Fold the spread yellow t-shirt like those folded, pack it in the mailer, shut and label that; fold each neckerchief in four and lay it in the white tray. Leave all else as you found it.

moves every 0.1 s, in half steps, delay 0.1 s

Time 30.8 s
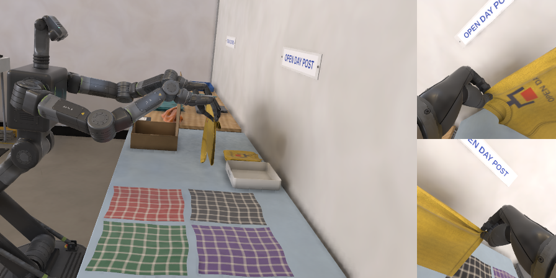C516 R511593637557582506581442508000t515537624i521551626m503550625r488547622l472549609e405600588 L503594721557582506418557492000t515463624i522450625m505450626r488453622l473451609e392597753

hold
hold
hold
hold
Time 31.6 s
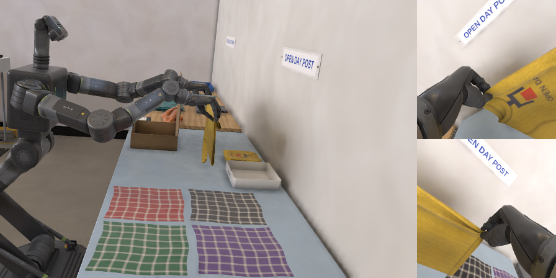C516 R511594637557582506581443508000t515537624i521551626m503550625r488547622l472549609e405600588 L503594721557582506418557492000t515463624i522450625m505450626r488453622l473451609e392597753

hold
hold
hold
hold
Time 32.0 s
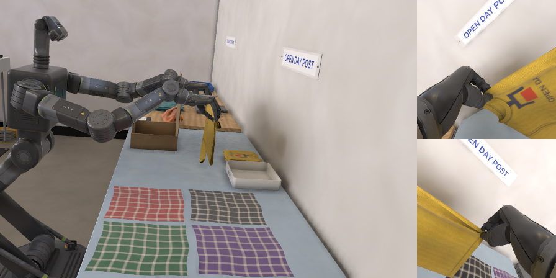C516 R511594637557582506581443508000t515537624i521551626m503550625r488547622l472549609e405600588 L503594721557582506418557492000t515463624i522450625m505450626r488453622l473451609e392597753

R486504499e497502490 L488504499e495502510
R474512498 L474512500
R460522497500500502500 L460522499
R452528500 L452526500
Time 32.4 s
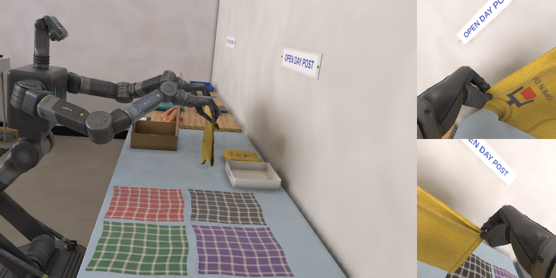C516 R508595637557582506581443508000t515537624i521551626m503550625r488547622l472549609e405601586 L500595720557582506418557492000t515463624i522450625m505450626r488453622l473451609e391598755

R448530498 L450532500500500502500
R450534498 L450532500
R450534498500500502500 L450534498
R452536498 L450534498500500502500
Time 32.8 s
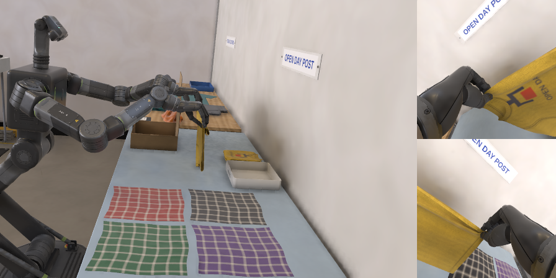C516 R498602637557582506582443508000t515537624i521551626m503550625r488547622l472549609e401607580 L491602720557582506418557492000t515463624i522450625m505450626r488453622l473451609e386604761

R452534500500500502500 L452536500
R452536498500500504500e480520474 L454538501500500504500e476520526
R454536501 L454538499
R456538499500500504500 L454538499500500504500
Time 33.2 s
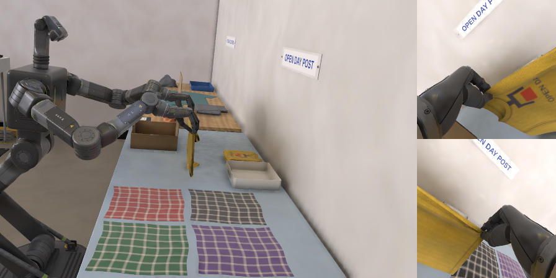C516 R489610636555583506583445508000t515537624i521551626m503550625r488547622l472549609e396613575 L481610720555583506417555492000t515463624i522450625m505450626r488453622l473451609e381609766

R456540501 L456540499
R456540499500500502500 L458540501500500502500
R456542499 L456540501500500502500
R458540499500500504500 L456540501500500504500
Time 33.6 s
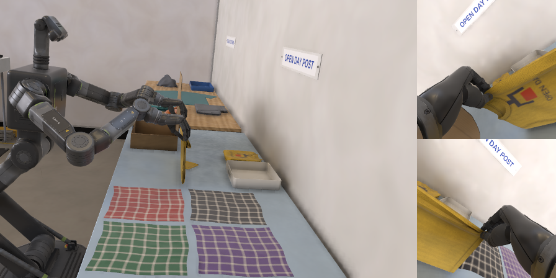C516 R480618636554584506584446508000t515537624i521551626m503550625r488547622l472549609e392618571 L473618719554584506416554491000t515463624i522450625m505450626r488453622l473451609e375614770

R458540501 L458540499
R458542499500500504500 L458542499500500504500
R456542499 L458542499e473514516
R456540499500500502500 L456542499
